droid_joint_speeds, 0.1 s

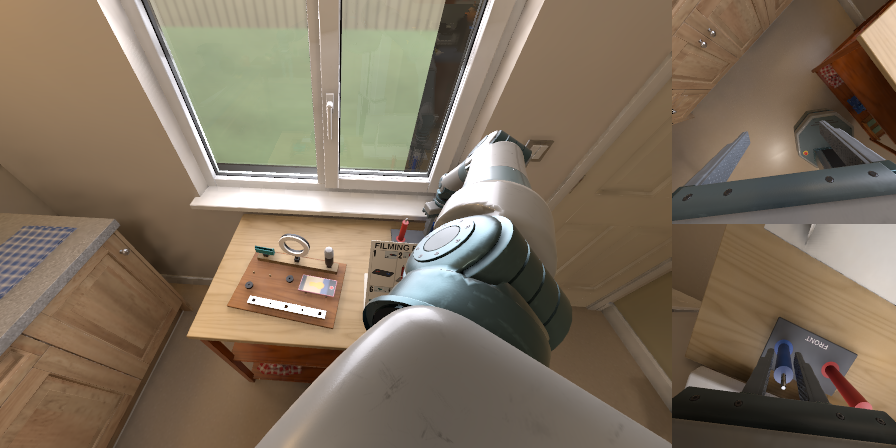R joints 36 80 -107 47 148 -39 157, 224 -872 870, 0 0 -100, 62 79 0, 37. L joints 40 58 -52 123 67 -97 55, 463 331 1056, 0 0 -100, 0 -100 0, 128. Torso joints 945. Base. Head -51 47. Camera 104 -64 1670, 43 -53 -73, -78 -63 0

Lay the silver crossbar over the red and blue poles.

[0.18, 0.17, -0.03, 0.24, -0.26, 0.00, 0.18, 0.71, 0.00, 0.00, 0.00, 0.00, 0.00, 0.00, 0.00, 0.00, 0.001, 0.000, 0.000, 0.00, 0.00, 0.00]
